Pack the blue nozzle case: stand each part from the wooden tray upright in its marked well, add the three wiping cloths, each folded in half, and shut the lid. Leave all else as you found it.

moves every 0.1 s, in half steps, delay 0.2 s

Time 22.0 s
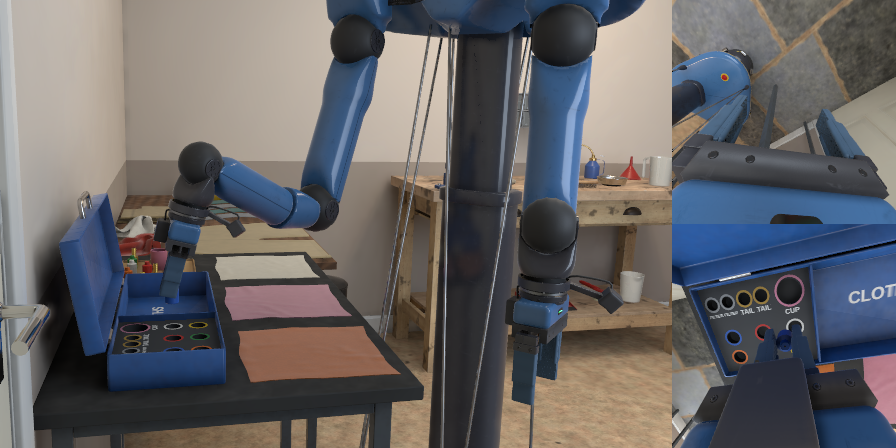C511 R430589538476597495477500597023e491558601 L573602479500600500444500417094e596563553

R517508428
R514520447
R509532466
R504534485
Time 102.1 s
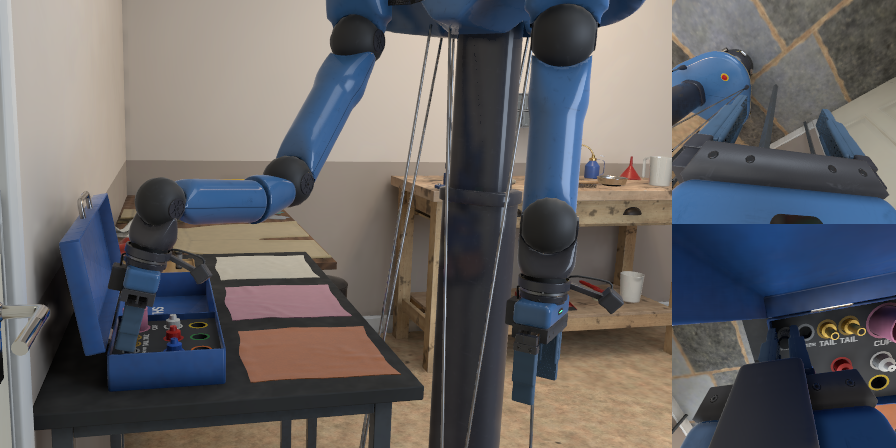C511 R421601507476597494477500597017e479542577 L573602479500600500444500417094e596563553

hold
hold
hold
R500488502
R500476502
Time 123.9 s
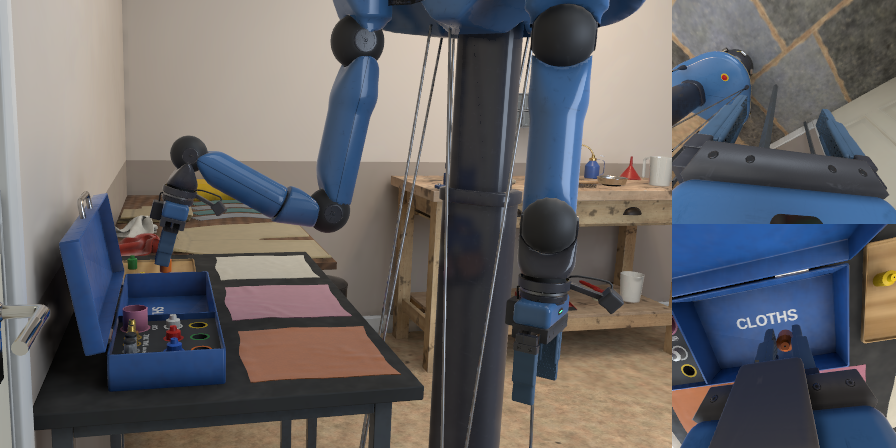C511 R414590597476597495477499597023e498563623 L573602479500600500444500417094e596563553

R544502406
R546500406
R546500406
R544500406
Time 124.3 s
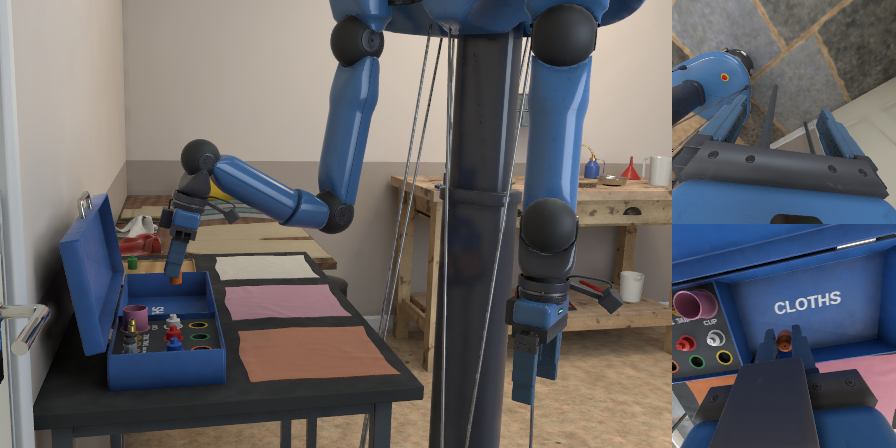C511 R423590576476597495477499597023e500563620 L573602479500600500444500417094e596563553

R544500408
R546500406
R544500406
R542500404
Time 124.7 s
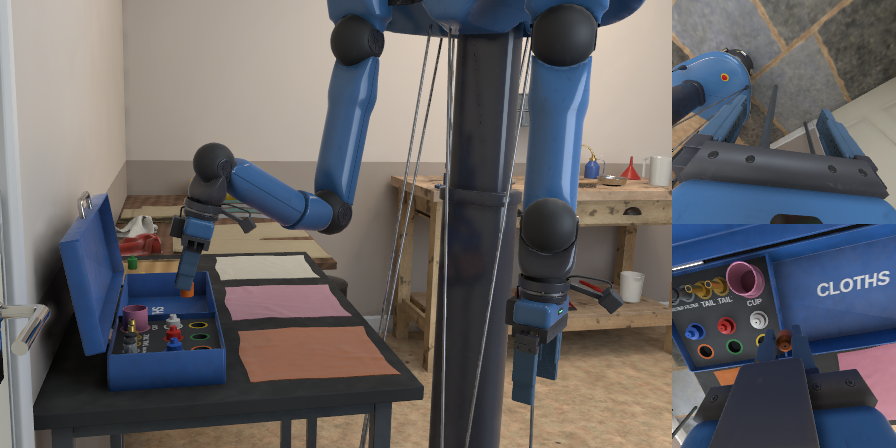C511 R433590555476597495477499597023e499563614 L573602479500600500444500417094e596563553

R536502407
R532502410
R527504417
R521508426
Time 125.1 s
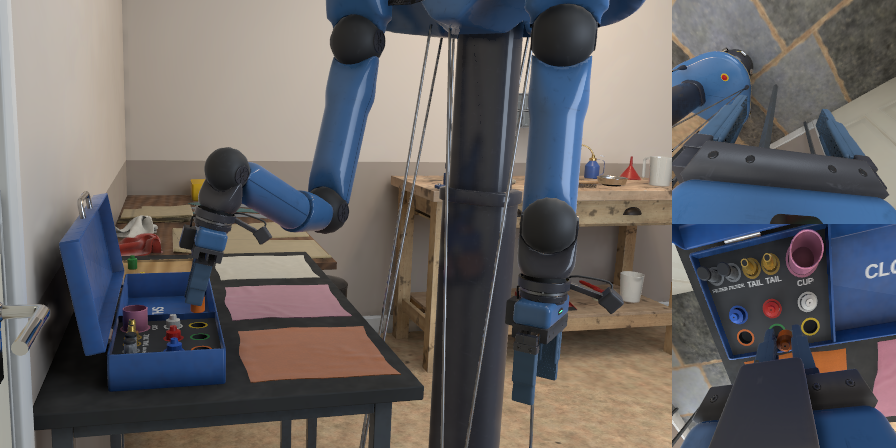C511 R442591534476597495477499597023e496560603 L573602479500600500444500417094e596563553

R513518443
R508526460
R505530479
R501530494
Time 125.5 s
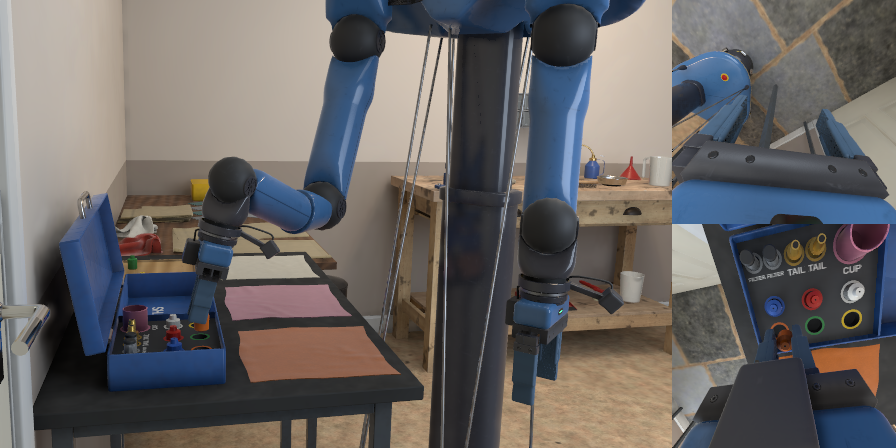C511 R446594519476597495477499597023e494556593 L573602479500600500444500417094e596563553

R500524500
R500512500
R500504500
hold
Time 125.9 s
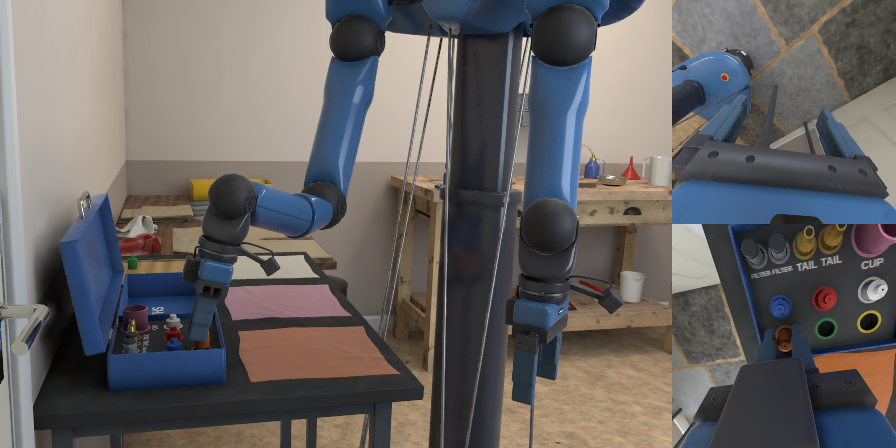C511 R447600518476597494477500597023e495556592 L573602479500600500444500417094e596563553

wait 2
R500500502
R500502502
R500504502
R500506500
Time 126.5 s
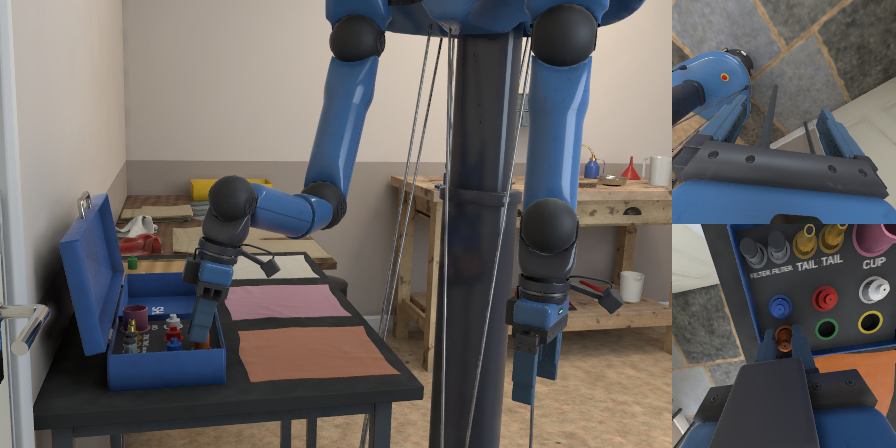C511 R447600518476597494477500597023e495556592 L573602479500600500444500417094e596563553

R500508500
R500508500
R500508500
R500506500
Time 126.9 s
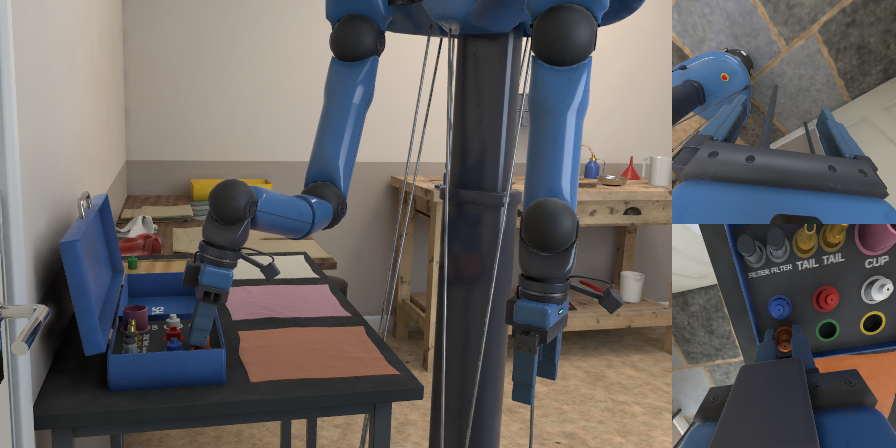C511 R447602518476597495477500597023e495556592 L573602479500600500444500417094e596563553

R500506502
R502508502
hold
R500500500
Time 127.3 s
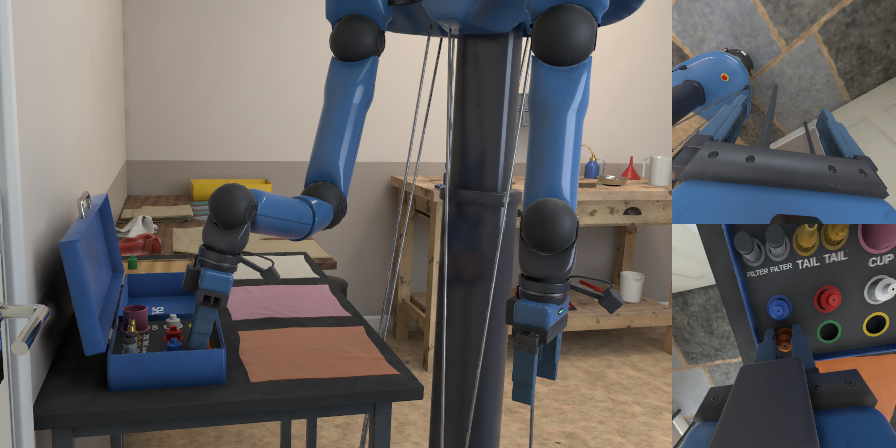C511 R447604518476597494477500597023e495556593 L573602479500600500444500417094e596563553

hold
hold
R500500500500500500512
hold
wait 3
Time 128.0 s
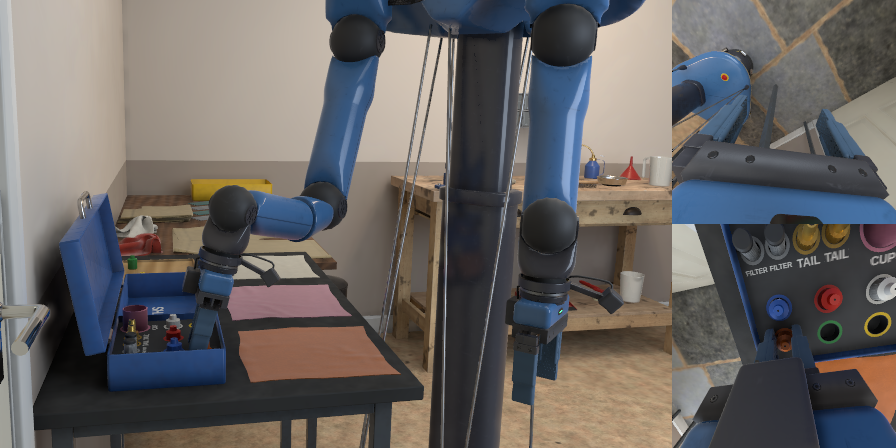C511 R447604518476597495477500597023e495556593 L573602479500600500444500417094e596563553

hold
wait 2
R500488500
R500476500
R500460502
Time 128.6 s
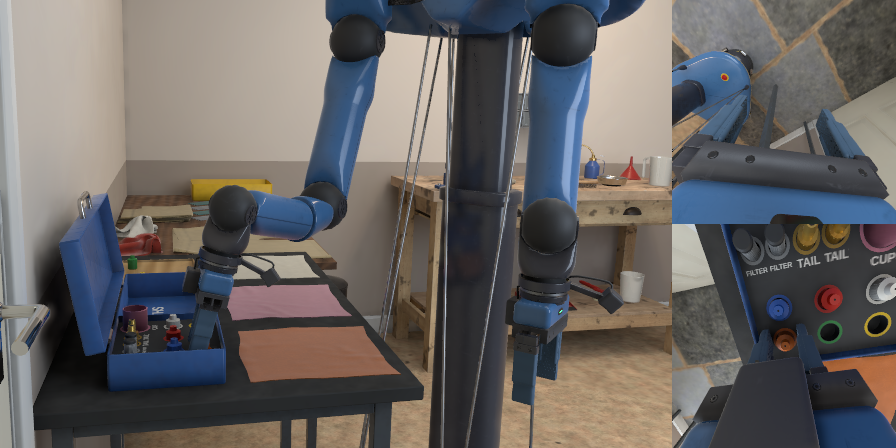C511 R447604518476597494477500597035e495556593 L573602479500600500444500417094e596563553

R498452510
R490460538
R483474570
R475488589
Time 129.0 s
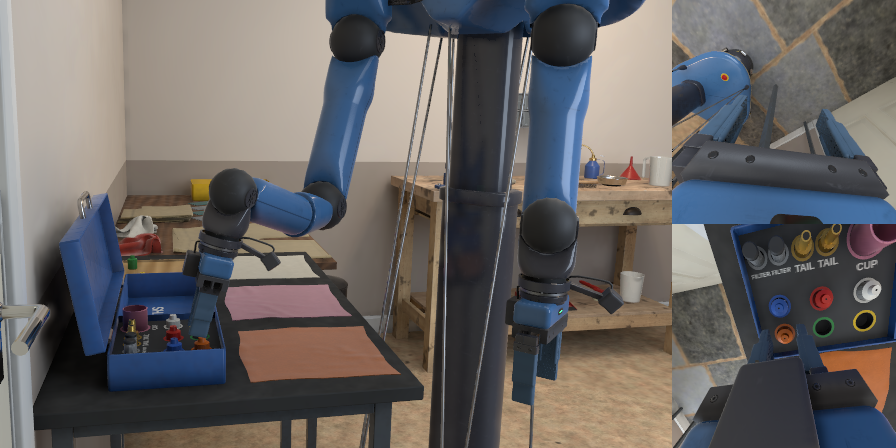C511 R446596519476597494476500597035e495556592 L573602479500600500444500417094e596563553

R471496598
R468500596
R464500595
R460502593
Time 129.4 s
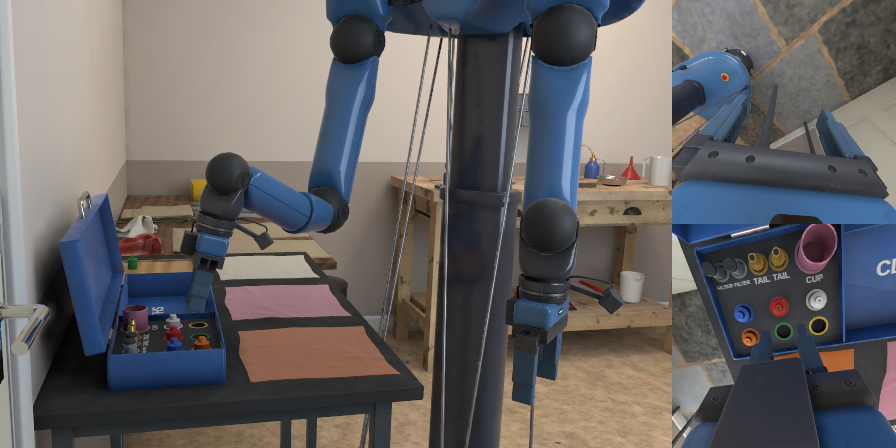C511 R441593537476597494476500597035e497560604 L573602479500600500444500417094e596563553

R458502592
R456500592
R456500592
R458500592
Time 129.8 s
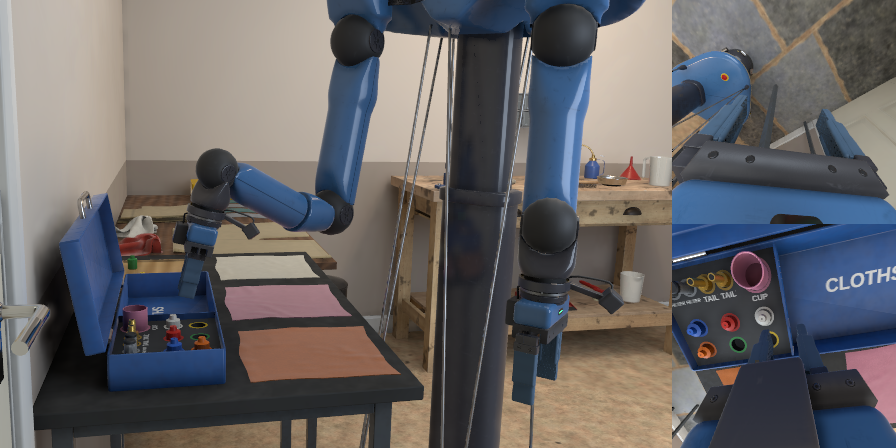C511 R433593558476597494476500597035e500563615 L573602479500600500444500417094e596563553

R456498592
R456500592
R456500592
R456500592
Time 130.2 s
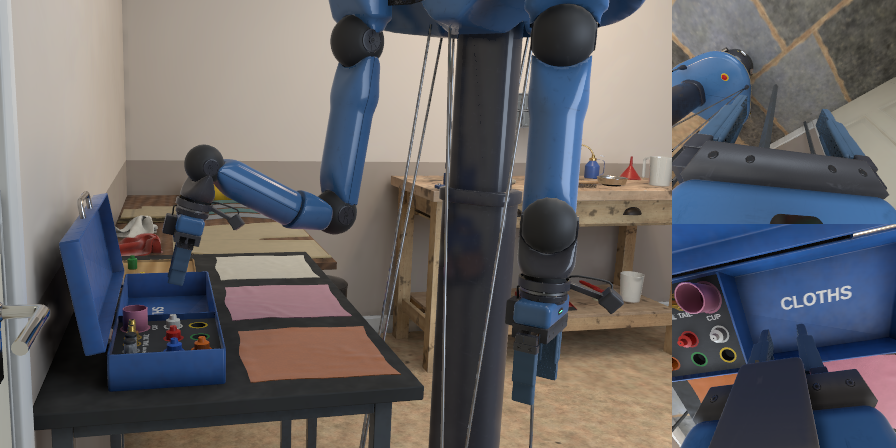C511 R423593578476597494476500597035e501564621 L573602479500600500444500417094e596563553

R456500592
R455500590
R455498590
R456500592
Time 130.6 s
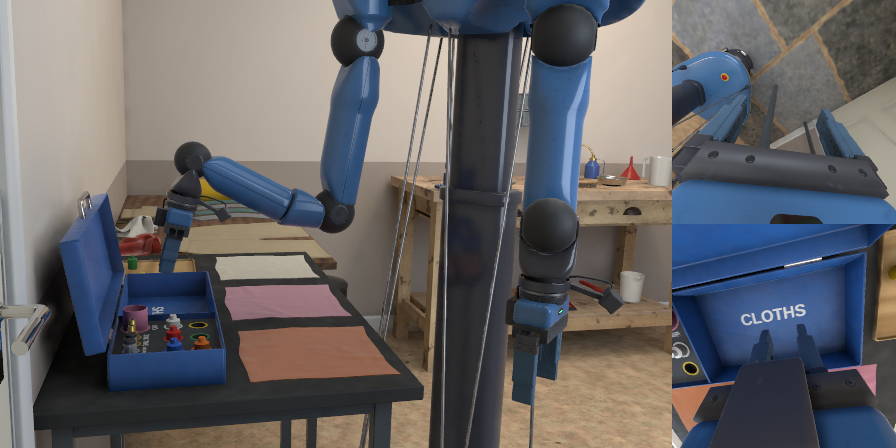C511 R414593599476597494476500597035e500564623 L573602479500600500444500417094e596563553

R456500592
R456500592
R456498592
R456498592
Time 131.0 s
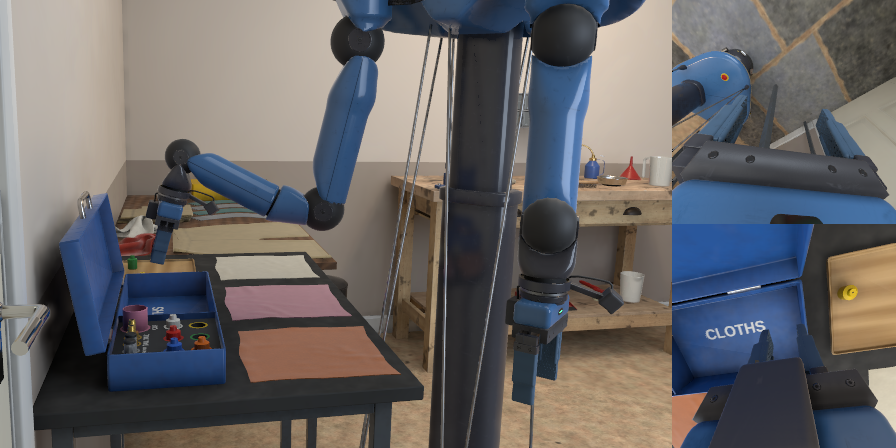C511 R404593619476597494476500597035e494563626 L573602479500600500444500417094e596563553

R456500592
R454500592
R453500590
R453500588
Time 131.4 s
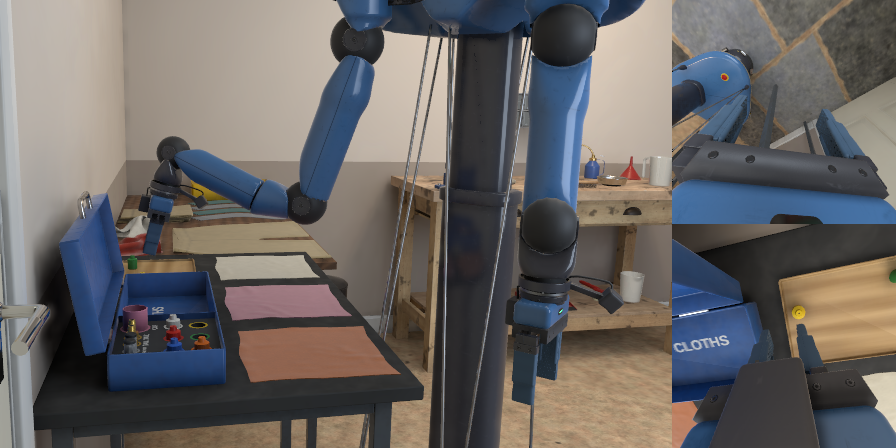C511 R395593640476597494476500597035e484560631 L573602479500600500444500417094e596563553

R451500589
R449502589
R449502587
R451502585
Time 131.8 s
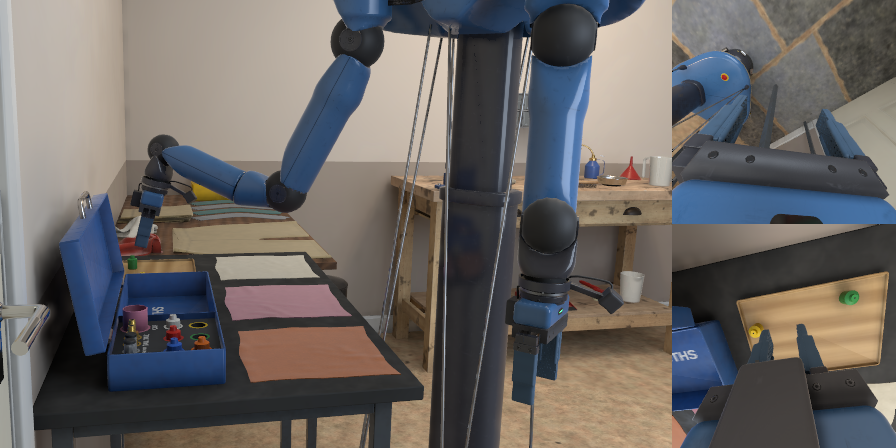C511 R385593658476597494476500597035e472554639 L573602479500600500444500417094e596563553

R454506580
R465526560
R478546538
R489554518
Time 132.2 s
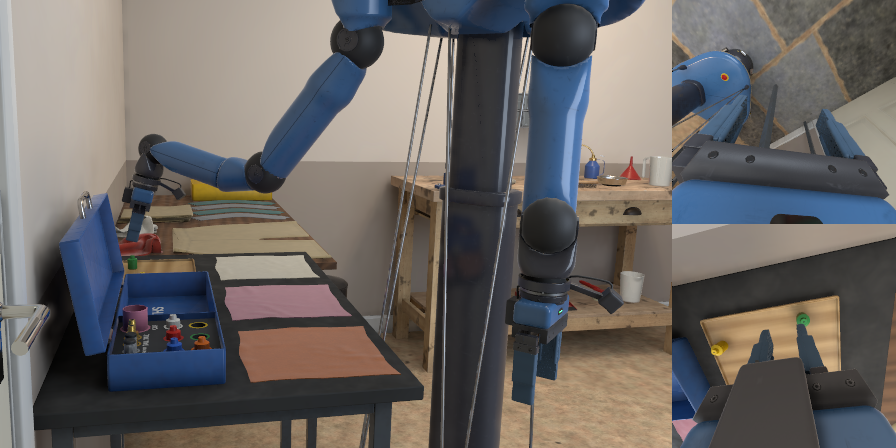C511 R373595679476597494476500597035e460545650 L573602479500600500444500417094e596563553

R495550505
R500544498
R500532498
R500522498
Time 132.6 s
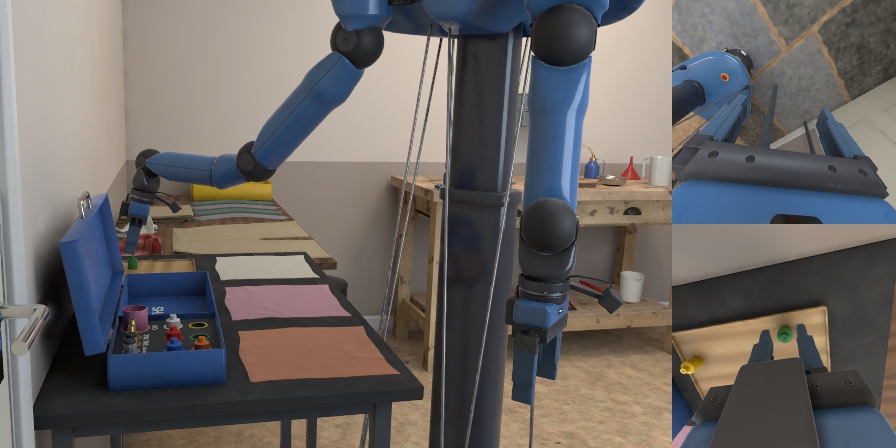C511 R370605685476597494476500597035e456540654 L573602479500600500444500417094e596563553

R500512498
R502506500
hold
R500500500
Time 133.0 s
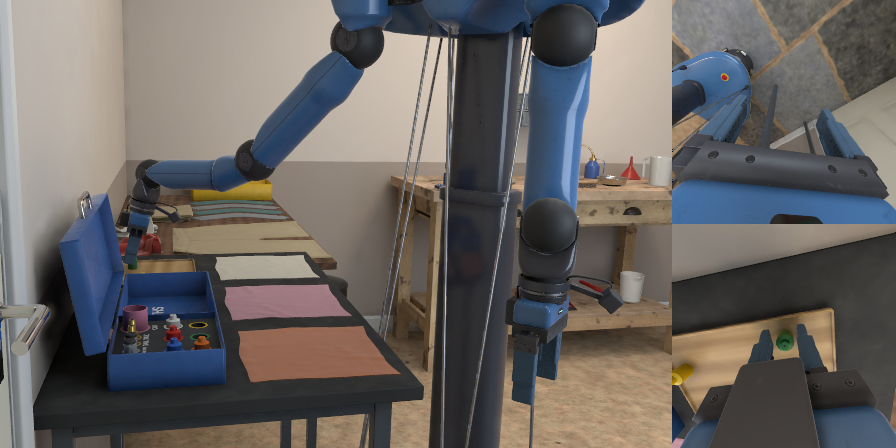C511 R370611685476597494477500597035e455540654 L573602479500600500444500417094e596563553

hold
R500498500500500500495
hold
R500500500
R500500500500500500495
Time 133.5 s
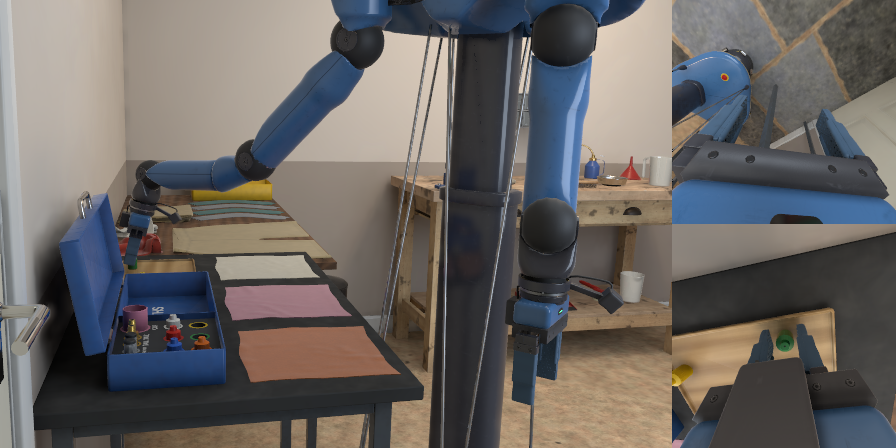C511 R370611685476597494477500597035e455540654 L573602479500600500444500417094e596563553

hold
R500500500500500500495
hold
hold
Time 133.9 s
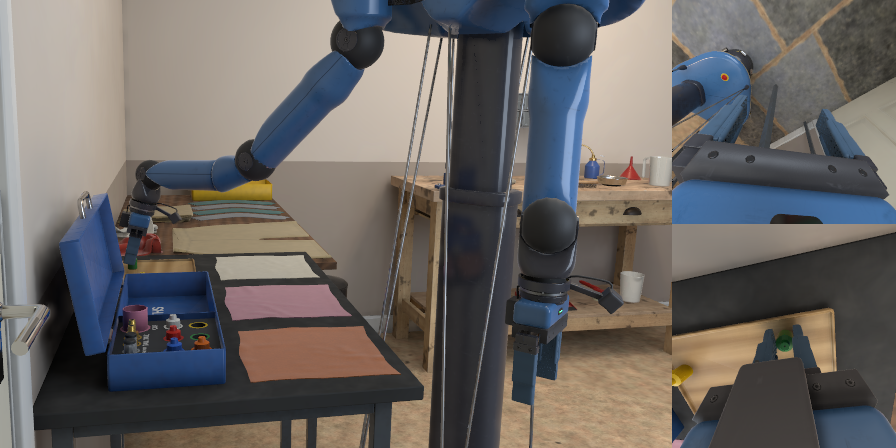C511 R370611685476597494477500597025e455540654 L573602479500600500444500417094e596563553

hold
R500500500500500500495
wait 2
R502490500
R502476500
R500458500
R500444498
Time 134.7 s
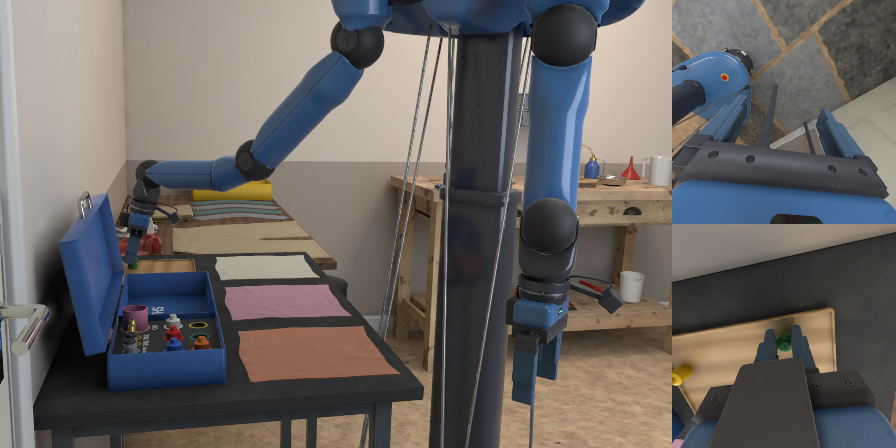C511 R370611685476597494477500597023e455540653 L573602479500600500444500417094e596563553

R506428487
R516424473
R532444446
R546470420
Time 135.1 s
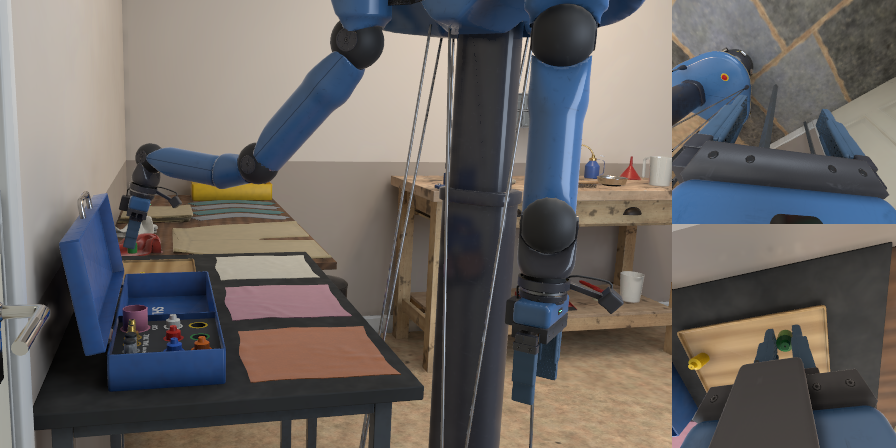C511 R370600684476597495477500597023e457542652 L573602479500600500444500417094e596563553

R554488408
R554494406
R554496406
R554498405
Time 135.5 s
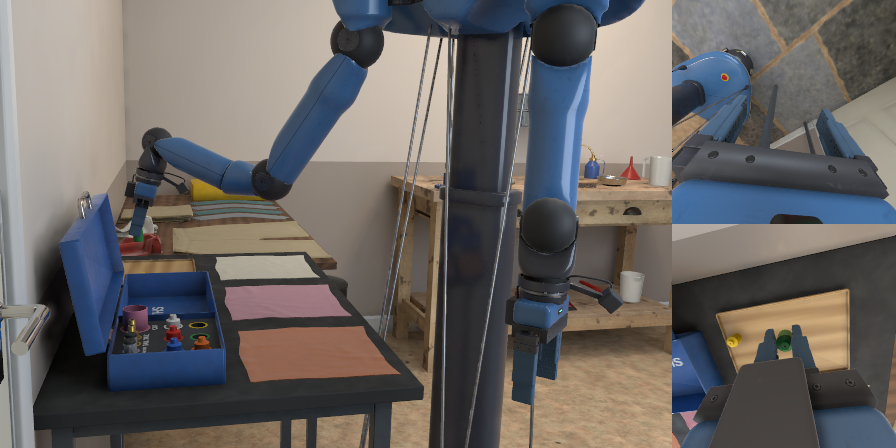C511 R380589668475597495477499597023e467551643 L573602479500600500444500417094e596563553

R552498405
R550498405
R550500403
R550502403
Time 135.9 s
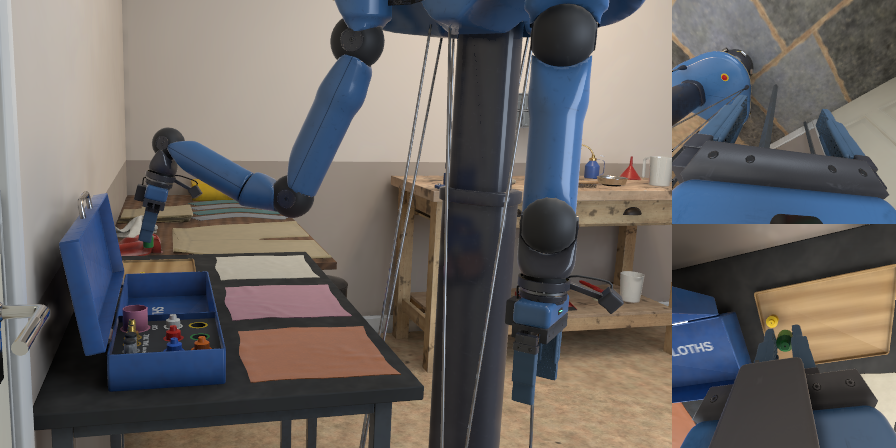C511 R391588647476597495477499597023e479558634 L573602479500600500444500417094e596563553

R548502403
R548500403
R548500405
R548500405
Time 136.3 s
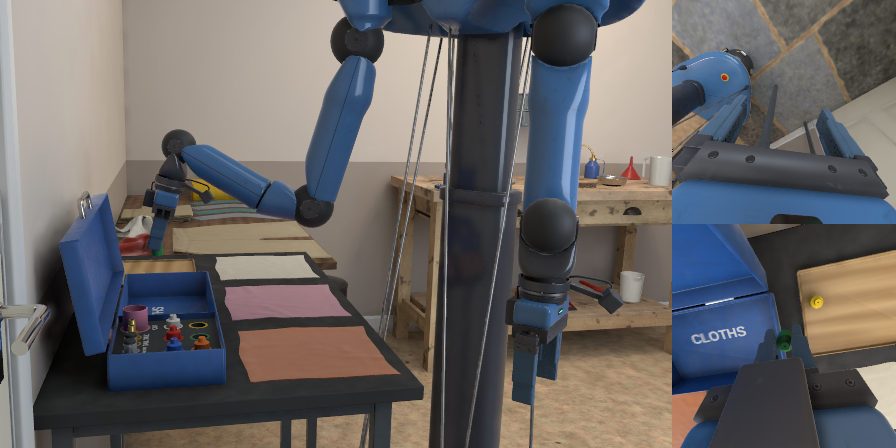C511 R402588626476597495477499597023e490562627 L573602479500600500444500417094e596563553

R548500403
R548500403
R546500406
R548500405
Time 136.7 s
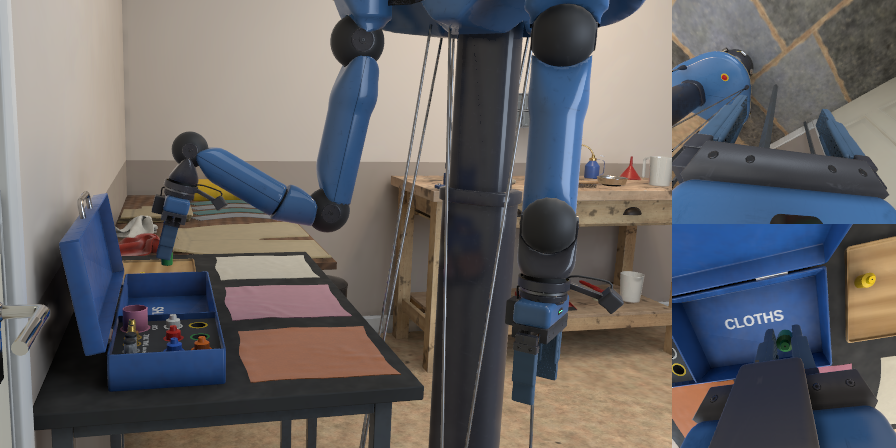C511 R411588607476597495477499597023e498563624 L573602479500600500444500417094e596563553

R548500403
R546500404
R546500404
R548500403
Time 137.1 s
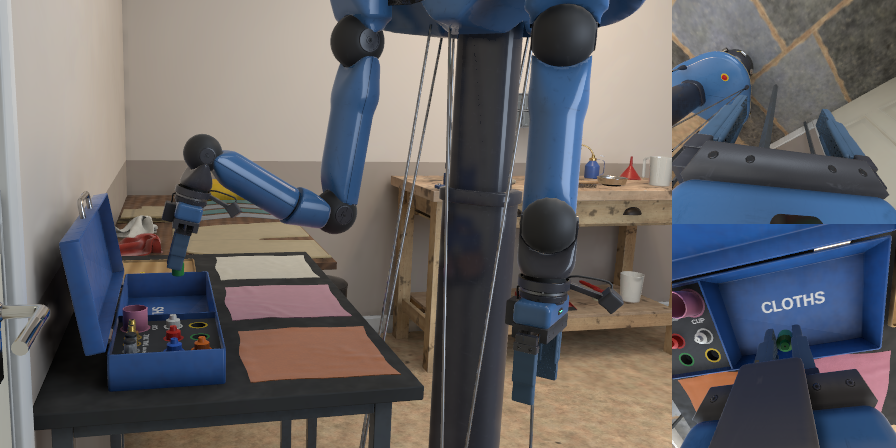C511 R423588583476597495477499597023e502564621 L573602479500600500444500417094e596563553

R546500404
R543502402
R539502403
R533504404
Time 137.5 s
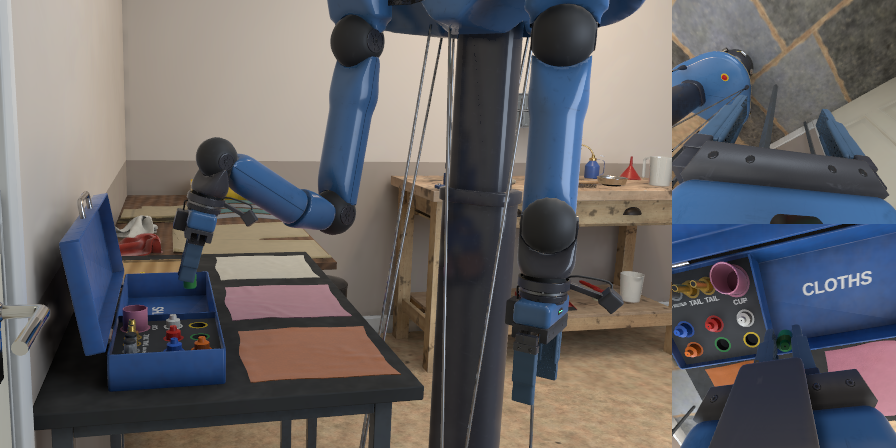C511 R433588562476597495477499597023e500563616 L573602479500600500444500417094e596563553

R527506413
R521510426
R514522445
R507534465
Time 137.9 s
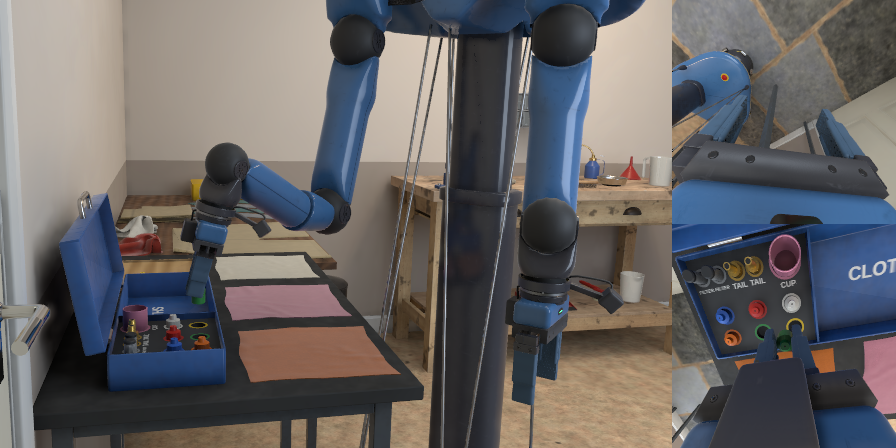C511 R441589541476597495477499597023e497561606 L573602479500600500444500417094e596563553

R503536483
R501534496
R500524502498500500500
R500514500
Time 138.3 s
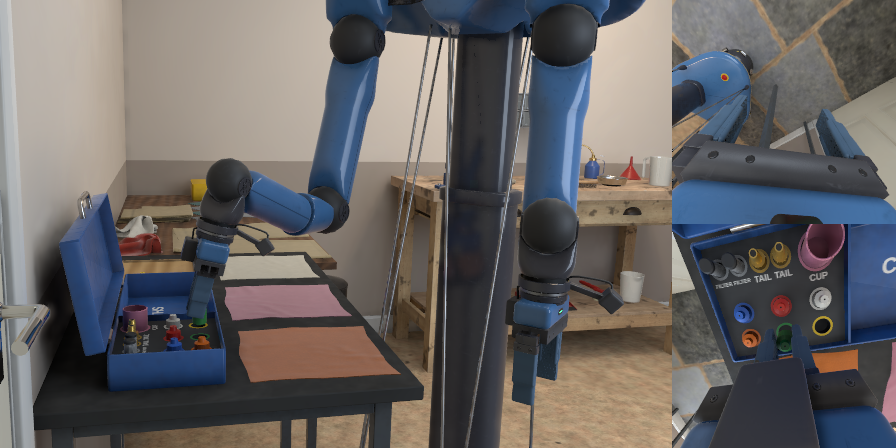C511 R443596533476597495477499597023e497560602 L573602479500600500444500417094e596563553

hold
R500500500
hold
hold
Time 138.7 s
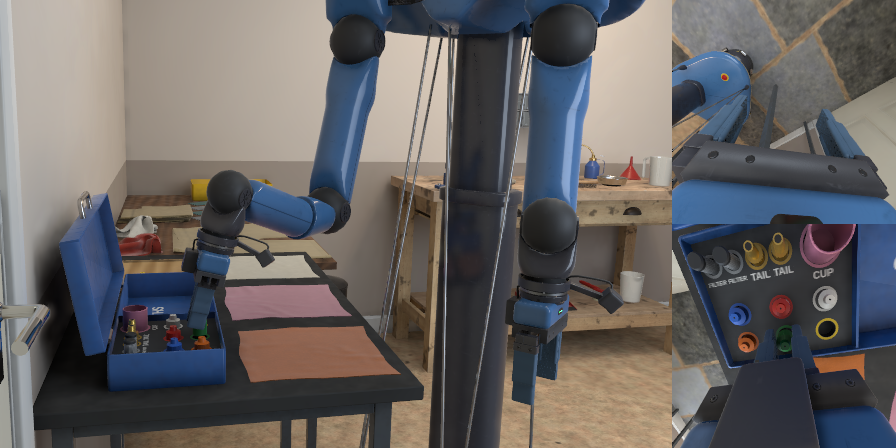C511 R443600533476597494477500597023e497560603 L573602479500600500444500417094e596563553

R500504502
R501506504
R500504502
R500502500
hold
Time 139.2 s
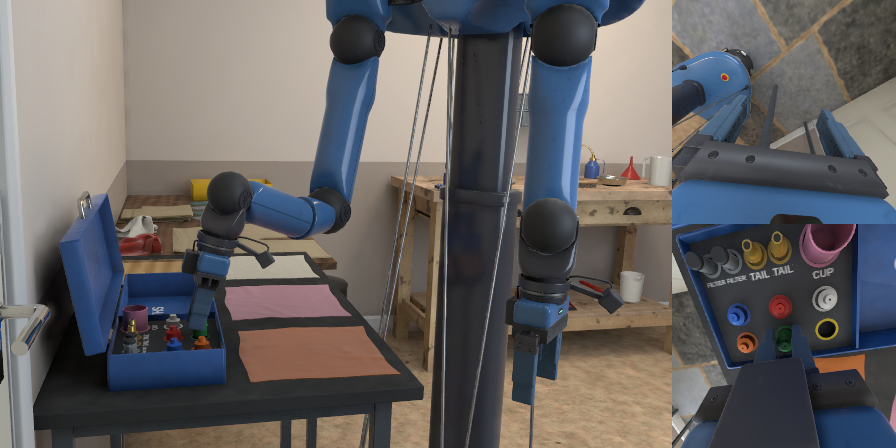C511 R443600533476597494477500597023e497560604 L573602479500600500444500417094e596563553

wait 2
R500500502
R500502500
R500504500
R500508500
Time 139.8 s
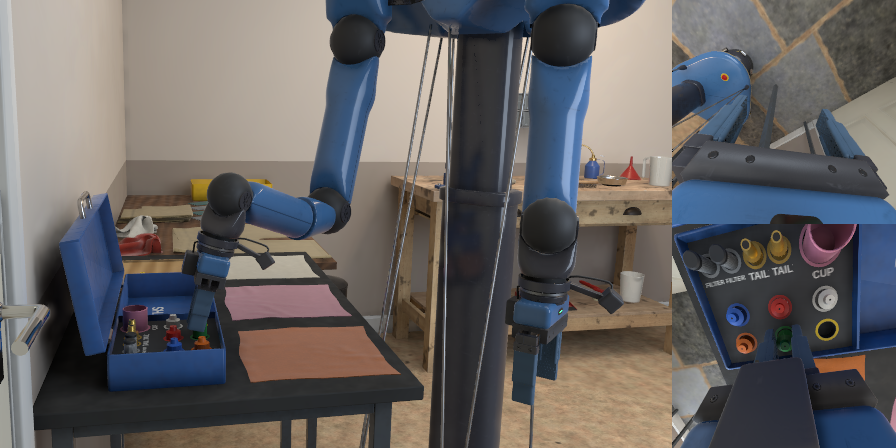C511 R443601533476597494477500597023e497560604 L573602479500600500444500417094e596563553

R500510500
R500508500
R500508502
R500508502
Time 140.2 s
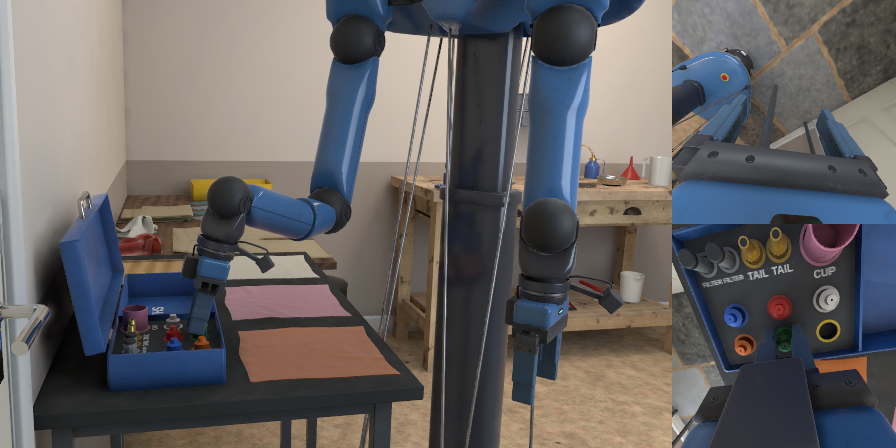C511 R443602533476597494477500597023e497560604 L573602479500600500444500417094e596563553

hold
hold
hold
R500500500500500500512
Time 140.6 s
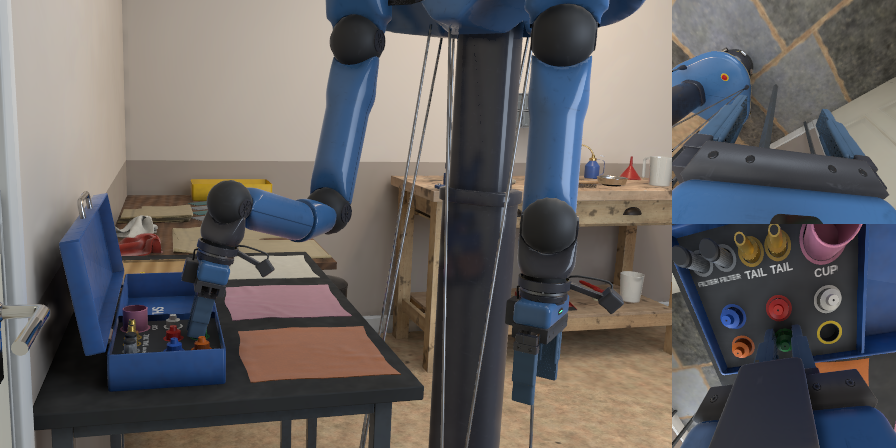C511 R443604533476597494477500597023e498561604 L573602479500600500444500417094e596563553

hold
hold
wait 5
R500488500
R500474500
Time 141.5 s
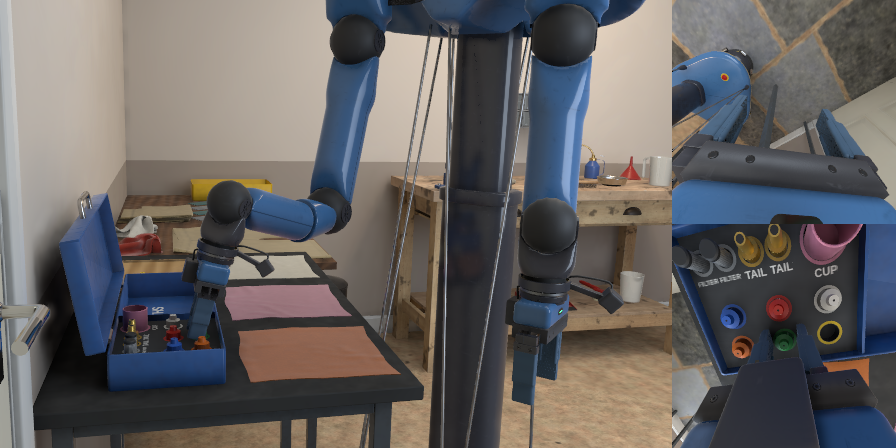C511 R443604533476597494477500597035e498561604 L573602479500600500444500417094e596563553

R500458502
R498450512
R488460542
R479476574
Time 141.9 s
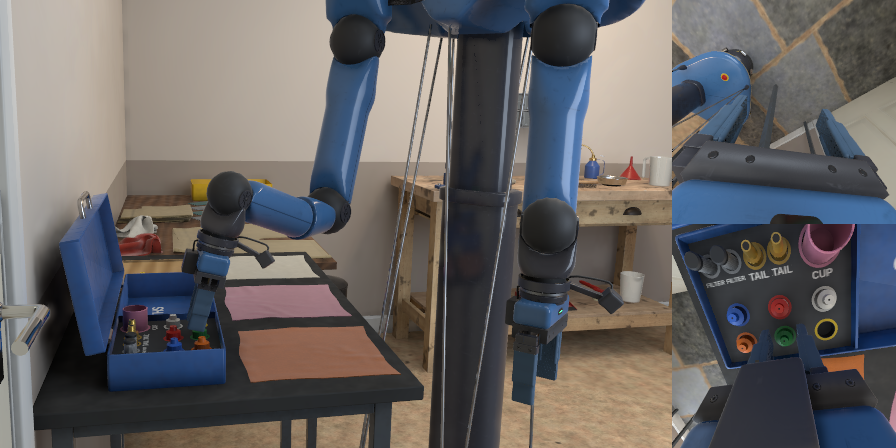C511 R443599533476597494477500597035e497560603 L573602479500600500444500417094e596563553

R474490595
R467498602
R461500601
R457500598
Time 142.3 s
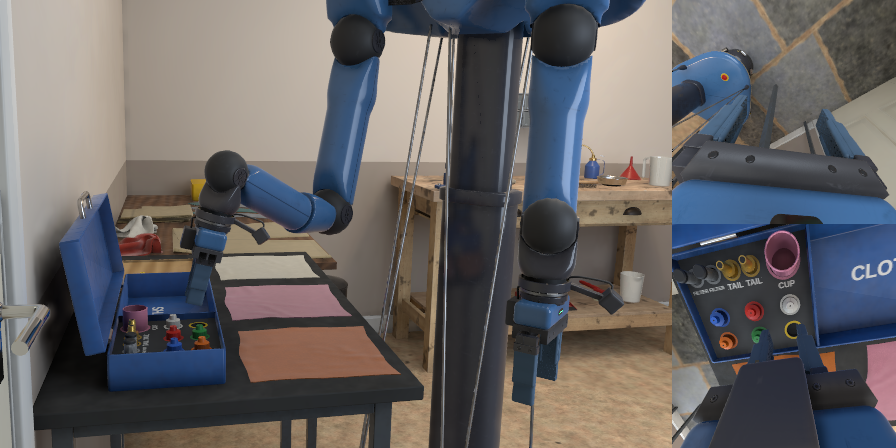C511 R439593547476597494477501597035e499562611 L573602479500600500444500417094e596563553

R452502595
R448502593
R446500595
R446500595
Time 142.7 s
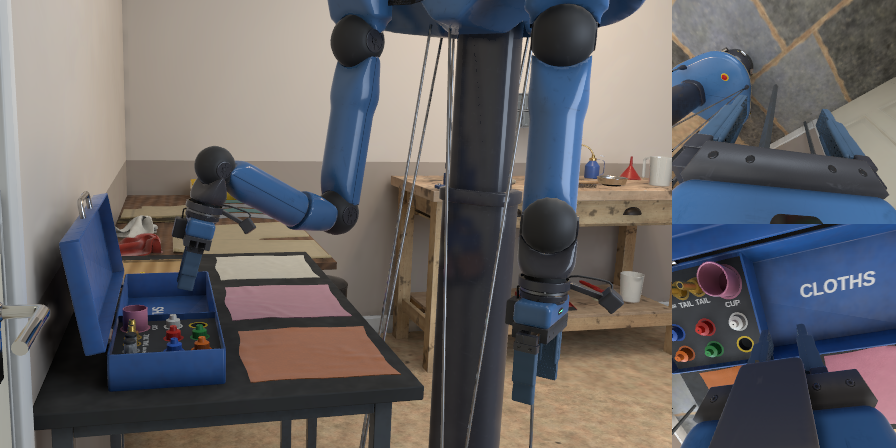C511 R430593569476597493477501597035e503564620 L573602479500600500444500417094e596563553

R446500594
R446500594
R446500595
R446500595
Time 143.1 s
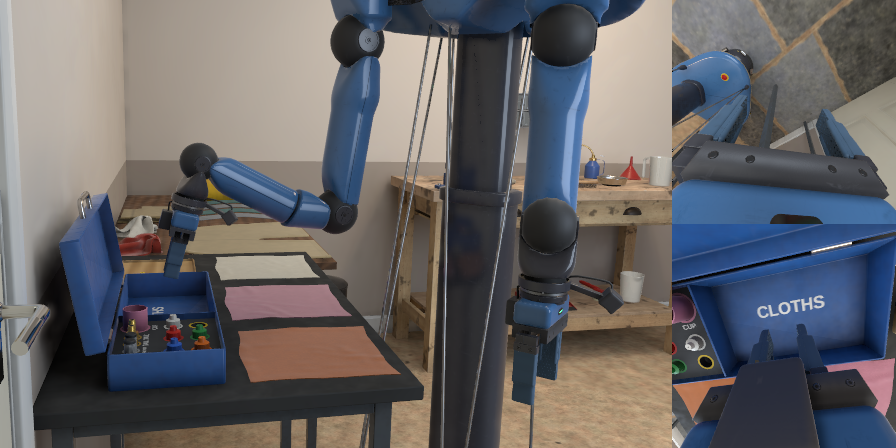C511 R420593588476597493477501597035e502564623 L573602479500600500444500417094e596563553

R446500594
R446498594
R446500595
R446500594
